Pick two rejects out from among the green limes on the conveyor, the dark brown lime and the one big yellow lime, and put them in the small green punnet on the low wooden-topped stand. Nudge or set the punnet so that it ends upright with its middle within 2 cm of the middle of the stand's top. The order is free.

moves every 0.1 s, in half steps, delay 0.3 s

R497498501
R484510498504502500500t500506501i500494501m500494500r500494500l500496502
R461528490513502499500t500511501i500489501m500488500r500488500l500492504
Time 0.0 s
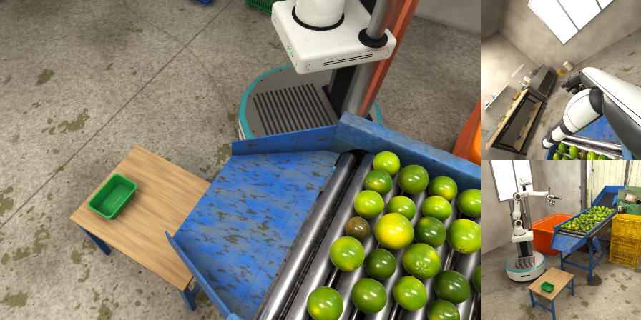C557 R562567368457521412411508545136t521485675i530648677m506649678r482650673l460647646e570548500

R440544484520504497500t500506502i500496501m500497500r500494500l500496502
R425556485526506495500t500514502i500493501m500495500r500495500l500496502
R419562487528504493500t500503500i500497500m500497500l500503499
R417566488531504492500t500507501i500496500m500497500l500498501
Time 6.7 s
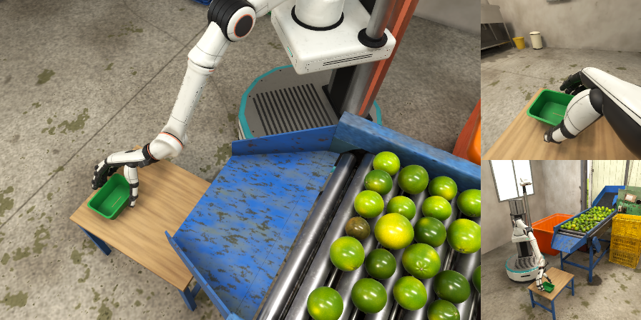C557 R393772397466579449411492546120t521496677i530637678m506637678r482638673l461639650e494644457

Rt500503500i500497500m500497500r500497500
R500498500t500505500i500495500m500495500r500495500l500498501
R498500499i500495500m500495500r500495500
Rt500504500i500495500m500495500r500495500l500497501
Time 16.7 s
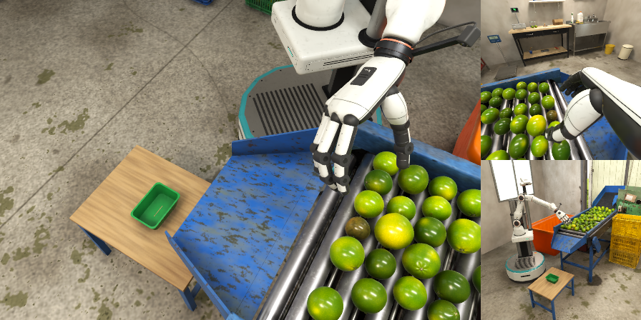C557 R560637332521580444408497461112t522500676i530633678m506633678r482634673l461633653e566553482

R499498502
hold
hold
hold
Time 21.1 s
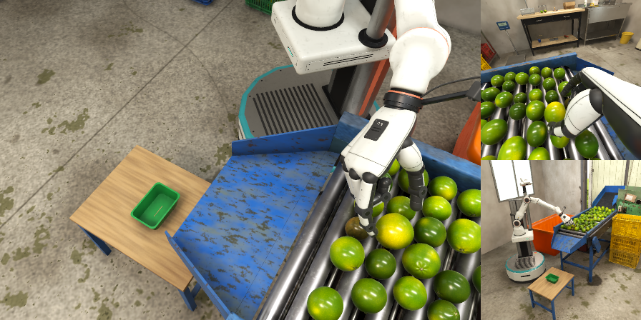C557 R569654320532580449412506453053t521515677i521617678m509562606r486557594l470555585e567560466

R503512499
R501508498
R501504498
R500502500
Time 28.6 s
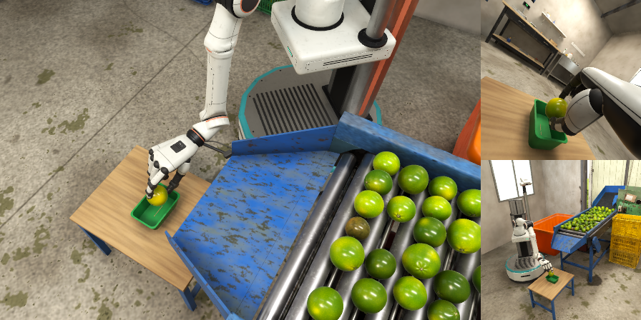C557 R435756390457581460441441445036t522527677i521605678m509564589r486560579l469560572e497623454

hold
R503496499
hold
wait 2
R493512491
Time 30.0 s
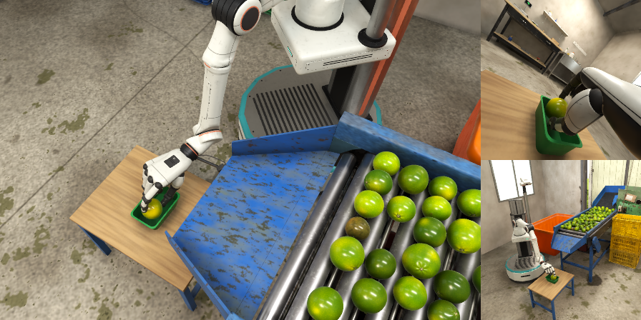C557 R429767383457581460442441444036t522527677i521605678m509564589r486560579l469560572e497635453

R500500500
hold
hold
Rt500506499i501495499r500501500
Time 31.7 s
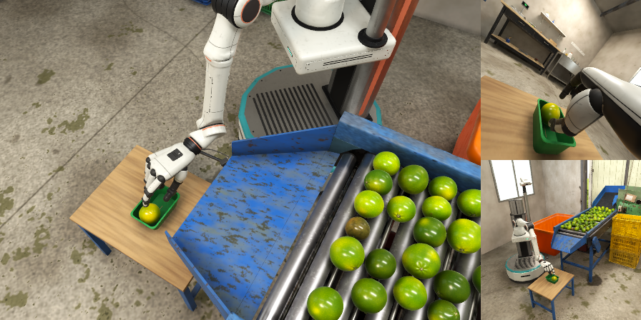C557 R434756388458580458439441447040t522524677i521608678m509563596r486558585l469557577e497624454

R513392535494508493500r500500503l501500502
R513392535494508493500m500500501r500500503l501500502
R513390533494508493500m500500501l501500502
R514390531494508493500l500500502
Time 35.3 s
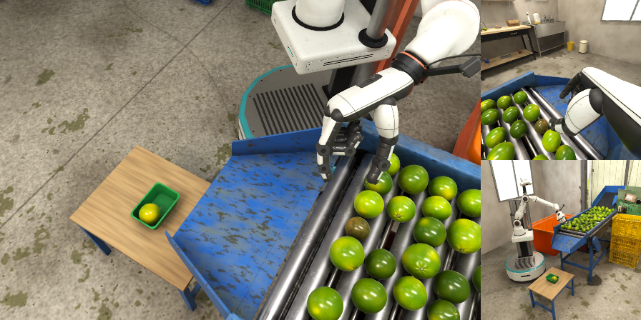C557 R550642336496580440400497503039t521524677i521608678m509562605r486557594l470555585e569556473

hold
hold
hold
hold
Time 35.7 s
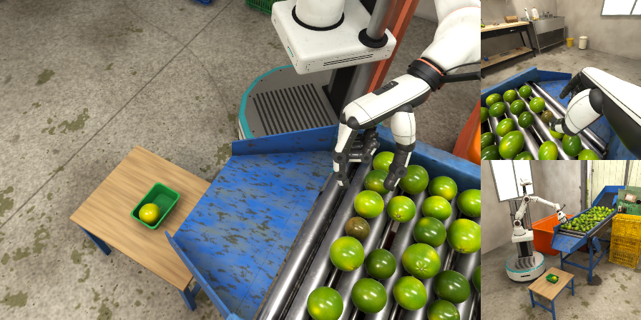C557 R556643334497580440400500504039t521524677i521608678m509562605r486557594l470555585e572558470

hold
R497500503
hold
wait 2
R500512489t500503500i500499500
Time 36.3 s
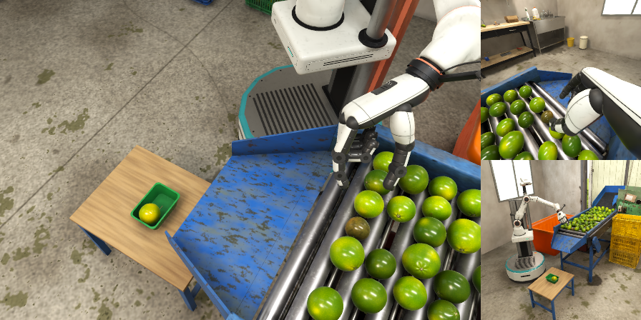C557 R556644334498580440400500504039t521524677i521608678m509562605r486557594l470555585e571558470

R498528476t501507499i501495500m500500498r500500498l500500499
R497542469t500502500i500499500m499500500r500500499l500501500
R499546470m500500501r500501500l500501500
R500544472i500501500m500500501r500500501l500500501
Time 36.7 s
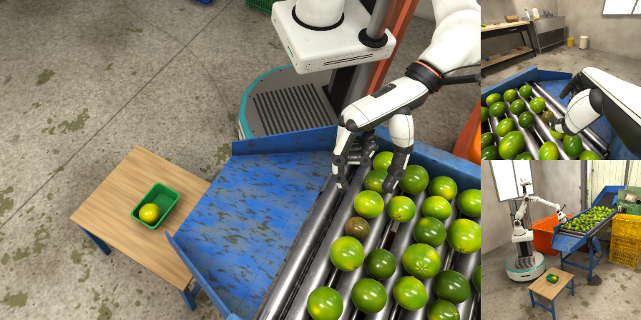C557 R555647331498580440400500504036t521527677i521606678m509562605r486557594l470555585e572560467

R500540478
R499536485
R500532489
R498524493
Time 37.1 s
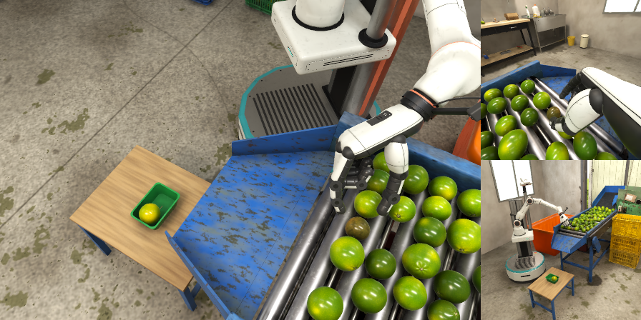C557 R555657325497580441400500504035t521527677i522606678m509562605r486557594l470556585e573565459

R498516495
R499508497
hold
hold
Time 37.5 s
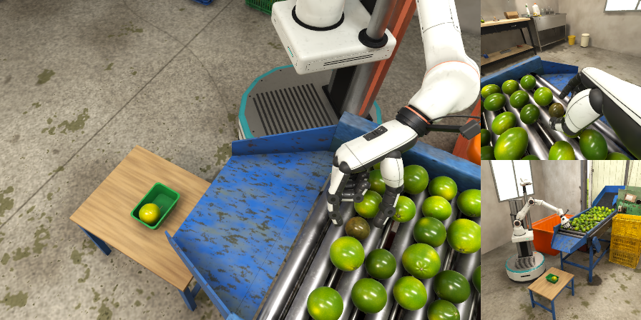C557 R555662323498580440400500504035t521527677i522606678m509562605r486557594l469555585e573568456

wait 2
R501500503t500506500i499496500
hold
R500502500t500506500i500496500
R500502500t500505500i500496500
Rt500504500i500496500
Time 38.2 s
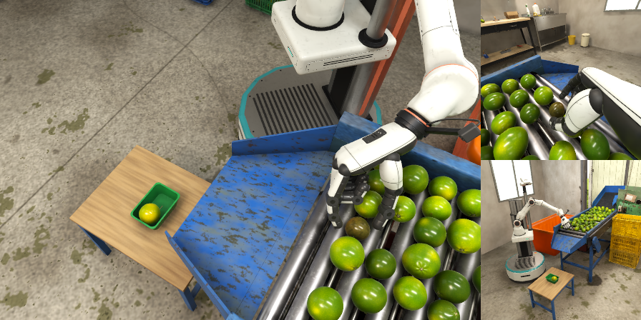C557 R555663323498580440400500504032t521530677i521604678m509561605r486557594l469555585e573569456

R501502503t500499500i500496500
Ri500496500
R500502500i500496500
R500500500i500496500
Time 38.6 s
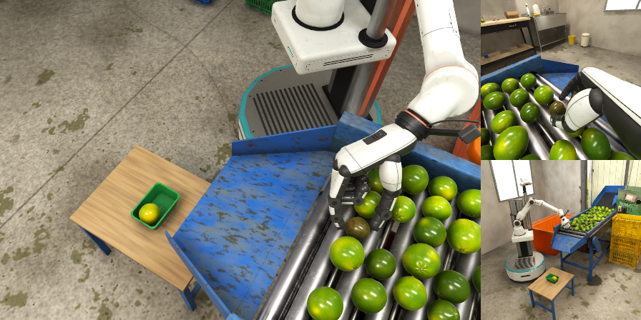C557 R555663322498580440400500504024t521535677i521600678m509561605r486557594l470555585e574569455

Ri500499500
Rt500505499i500497499r500500499l501500499
Rt501509498i501493498m500500496r500500496l501501496
Rt501512498i501489498
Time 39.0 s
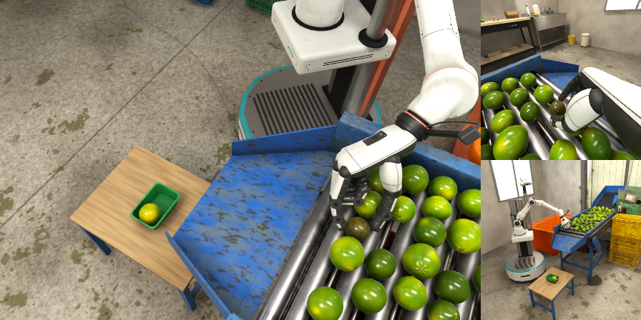C557 R555664322498580440400500504025t521533677i522598678m509561605r486557594l469555585e574569455

Ri501490498m500500495r500500496l501501496
Rm500500495r500500496l501501496
Rt501511498i501489498r500500496
R501498503m500500496r500501496l500501497
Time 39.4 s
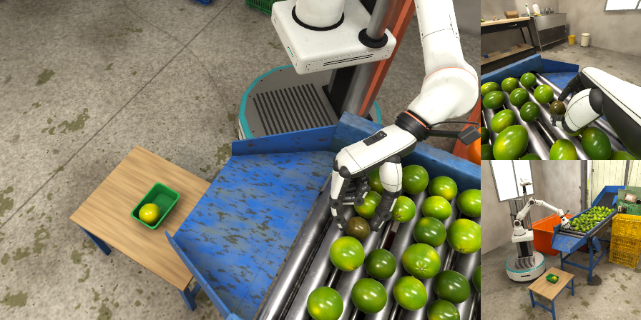C557 R556664322498580440400500504021t522536676i522596678m509561602r486557590l470556581e574569455

Rm500500496r500501496l500500497
hold
Rm500500496r500501496l500501497
R499488502
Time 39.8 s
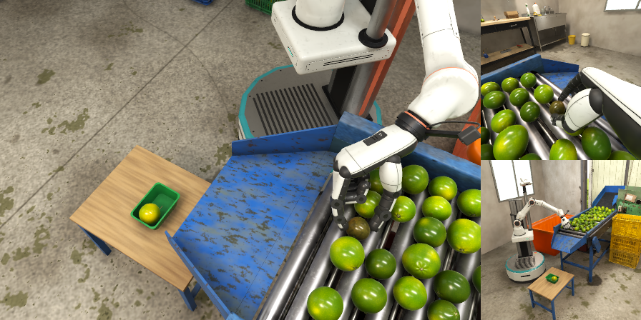C557 R556664322498580440400500504020t522537676i522595678m509562597r486557586l470557578e574569455

R499468502m500501497r499501497l500501498
R499440502
R499416502t500511498m500502498r499502499l500501499
R491406507
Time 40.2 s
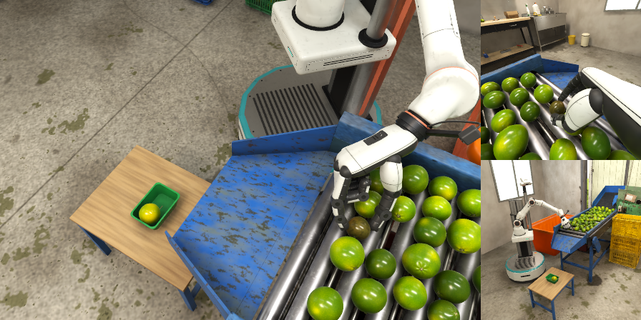C557 R556663322498580440400500504020t522537676i522595678m509562592r486558581l469559574e574568456

R476406519503498499500
R454426536r500502499
R432452551
R417478563502500501500
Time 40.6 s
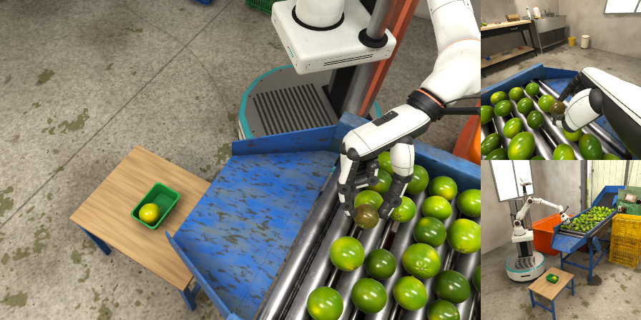C557 R555645323498580440400500504021t521537677i522595678m509564589r486560580l469560573e572563463

R413486568503500503500
R413488568502500505500
R415492568502500507500
R415496567502502507500
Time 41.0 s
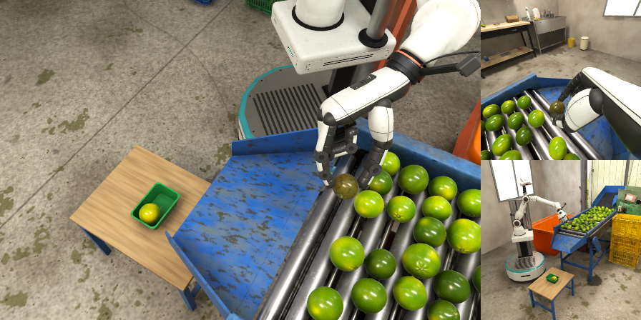C557 R540637334498581441400500503021t521537677i522595678m509564589r486561579l469560573e565555476

R414502564502502507500
R410512563504502508500
R412522559504502506500
R413530555502502505500
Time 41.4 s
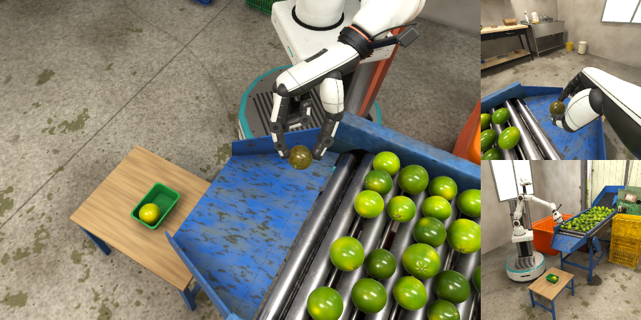C557 R521635349495581442400496502021t521537677i522595678m509564589r486561579l469560573e561551488

R414540553502502507500
R415548549502502507500
R417554544502502505500
R421560541503502503500
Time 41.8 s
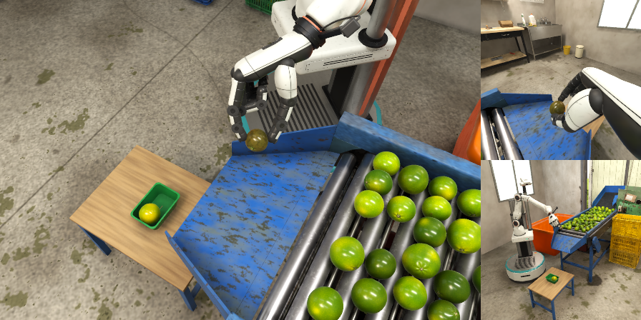C557 R502641361492582444400492502021t521537677i522595678m509564589r486561579l469560573e558549493

R422568537
R423572533502500501500
R427574530
R429576529503500499500
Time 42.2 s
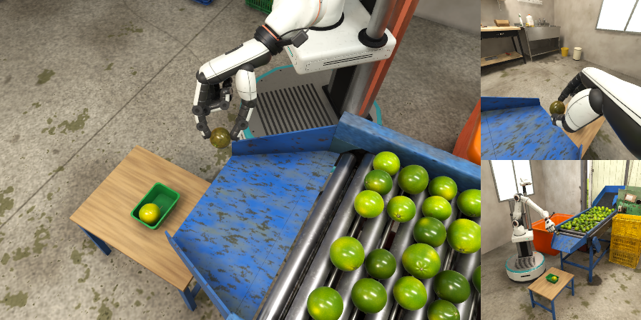C557 R484654370490583446401489502021t521537677i522595678m509564589r486561579l469560573e553551489

R430580527503500497500
R433582526501500496500
R434586529501498496500
R439586526502498494500
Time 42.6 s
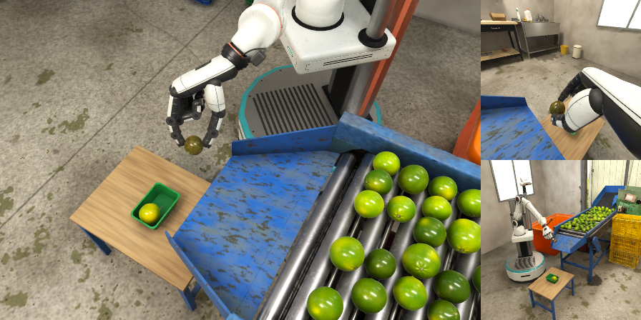C557 R468671376492585447400491500021t521537677i522595678m509564589r486561579l469560573e544555482

R443586526502498494500
R445590527502498494500
R448592525502498494500
R452594525503498493500
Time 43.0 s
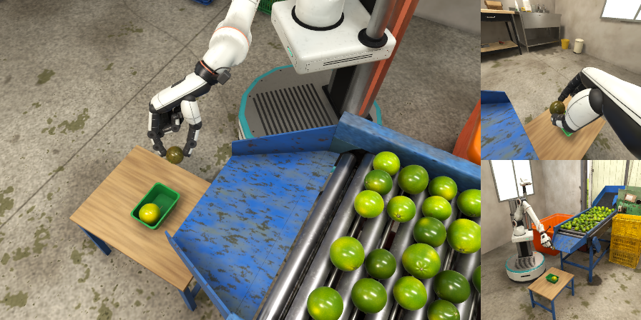C557 R455690382498586449400496498021t521537677i522595678m509564589r486561579l469560573e531563474

R457594524505498493500
R459596525504498495500
R461600524504498495500
R466598523503498497500
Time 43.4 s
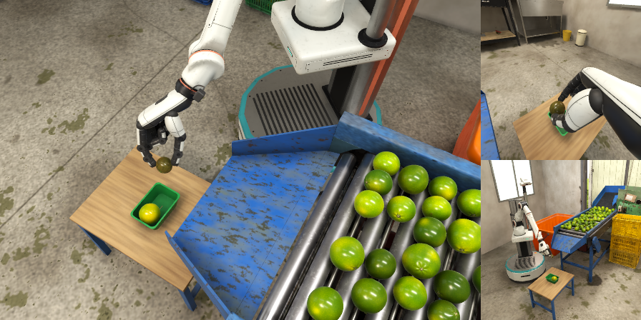C557 R445710388505587452400502495021t521537677i522595678m509564589r486561579l469560573e517574468

R470598523503498499500
R477590521503500499500t502510498
R480578518502500501500
R484562513
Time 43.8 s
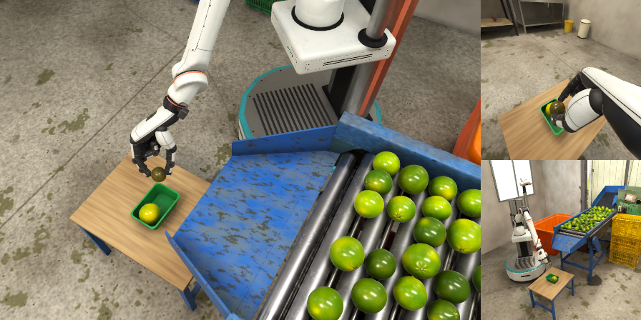C557 R437732393510589455401507493021t521537677i522595678m509564589r486561579l469560573e505589464

R489548511500500500500
R493530506
R497510503
hold
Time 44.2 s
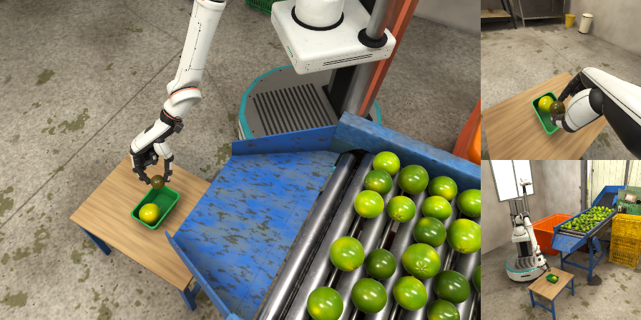C557 R433748397511589457401508492021t522537677i522595678m509564589r486561579l469560573e498600463

hold
R502498501
hold
R503500499501500503500
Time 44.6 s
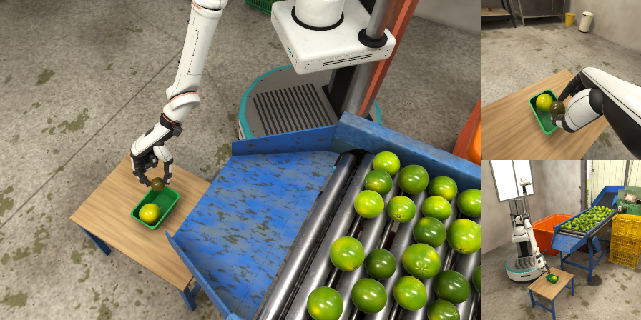C557 R432751398511589456401508492021t522537677i522595678m509564589r486561579l469560573e498602463

R505512498498502510500
R508526495497506518500
R511542493499508525500
R510546491502508529500
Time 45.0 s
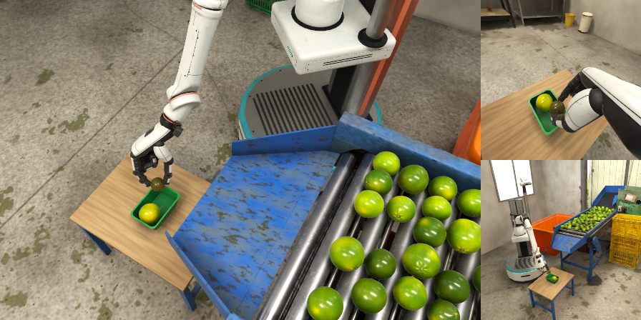C557 R433751397509590457401507492021t522537677i522595678m509564589r486561579l469560573e498603462

R507552492502506522500
R502550490501504513500
R497542490502502507500
R496534492
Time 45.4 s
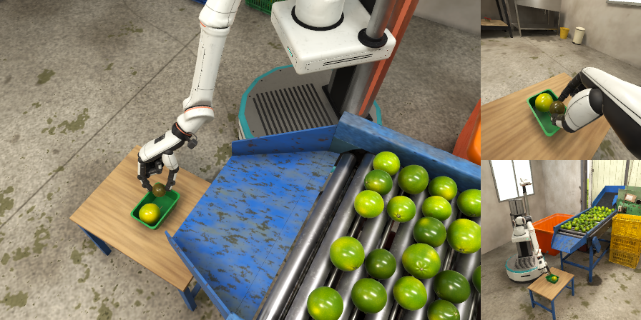C557 R433760395492590457401489497021t522537677i522595678m509564589r486561579l469560573e500614454

R498526495
R499518497
R499508497
R500500500
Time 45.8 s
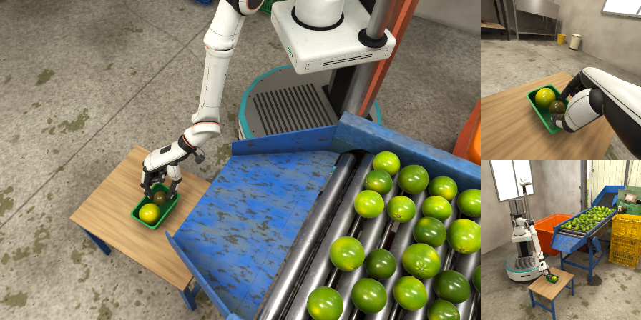C557 R433770394488590458401485497021t522537677i522595678m509564589r486561579l469560573e500623452

hold
hold
Rt500508498i501492498
Rt500503499i500497499
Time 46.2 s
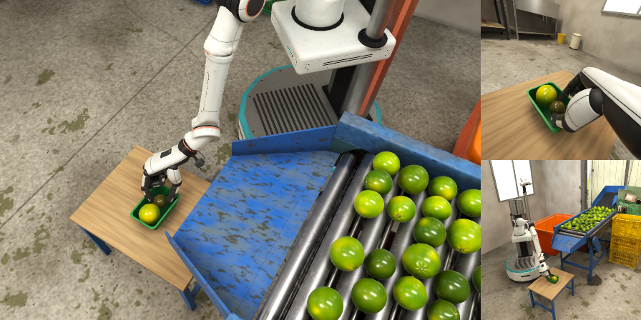C557 R432772393487590458401485498021t522537677i522595678m509564589r486561579l469560573e500624451

Rt500499500i500501500
Rt500499500
R501494503t500499500i500502500
R502482505i500501500
R505464508m500499504r500499502l500499502
R508440512m500498509r500500505l501497507
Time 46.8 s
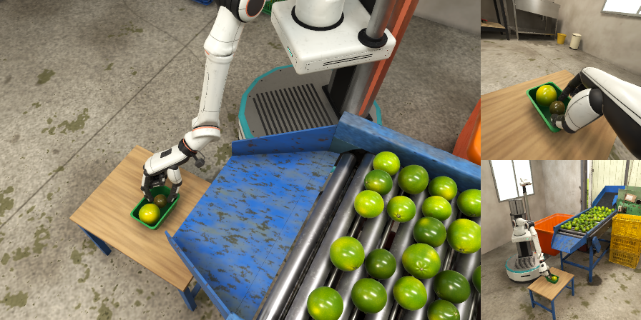C557 R432772393487590458401485498024t521535677i521597678m509564589r486561579l469560573e500624451

R511422517m500497511r500498505l500498505
R511408517m500499508r500497509l501498507
R511402517m500500507l501499506
R510402514m500500503r500501505l502498504
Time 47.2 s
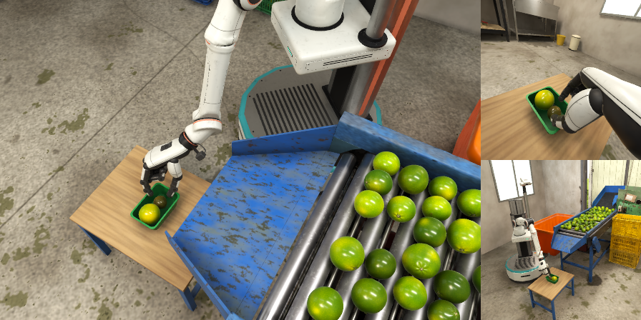C557 R434762395487590458401485498024t521535677i521598678m509562596r486560583l469557577e500617452

R508408512m499501503r500500503l501500502
R507416511m499501502r500500503l500500502
R505430510r500499502
R504444508
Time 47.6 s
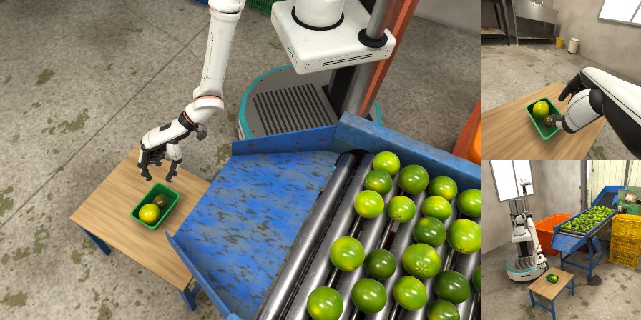C557 R436740398487590458401484498023t521535676i522598678m509561603r486558591l470555583e506594459

R502458505l501500500
R503478503
R502492501
hold
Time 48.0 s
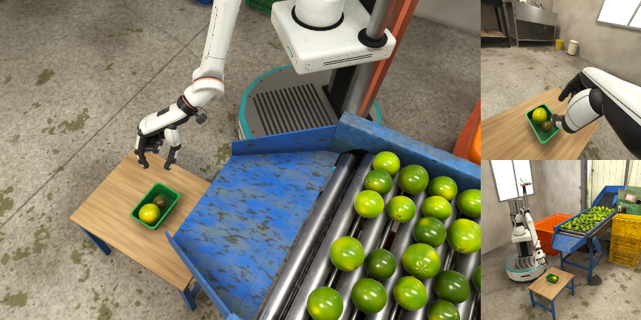C557 R437728400487590458401485498024t521535676i522598678m509562605r486558593l469556585e510584463

hold
hold
hold
hold
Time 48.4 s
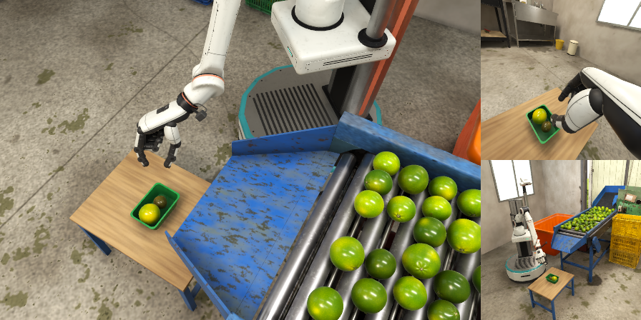C557 R437727400487590458401485498024t521535676i522598678m509562605r486558593l470556585e511583464

hold
hold
hold
hold
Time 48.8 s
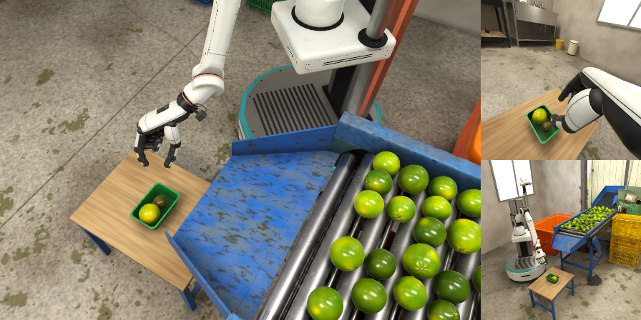C557 R437727400487590458401485498024t521535676i522598678m509562605r486558593l470556585e511583464

done
